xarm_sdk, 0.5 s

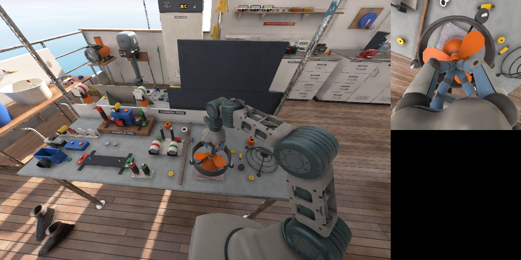R 440 156 183, 0 0 -100, -25 -97 0, 8, tips 0 -13 157, 15 0 158, 0 14 158, -13 0 158. Base. Head 9 45. Camera 20 176 737, 70 11 -71, 16 -99 0
arm.set_servo_cartesian([440.4, 156.1, 183.0, 179.9, 0.0, -14.4])
arm.set_gripper_position(40)
arm.move_thumb(0.0, -12.8, 157.4)
arm.move_index(14.6, 0.0, 158.2)
arm.move_middle(0.0, 13.8, 157.6)
arm.move_ring(-12.9, 0.0, 157.5)
base.move(0.0, 0.0, 0.0)
head.move(9.3, 45.0)

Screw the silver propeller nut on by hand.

arm.set_servo_cartesian([439.6, 156.6, 190.6, 179.9, -0.1, 26.3])
arm.set_gripper_position(37)
arm.move_thumb(0.0, -12.5, 156.9)
arm.move_index(12.7, 0.0, 157.2)
arm.move_middle(0.0, 12.9, 156.9)
arm.move_ring(-12.0, 0.0, 156.4)
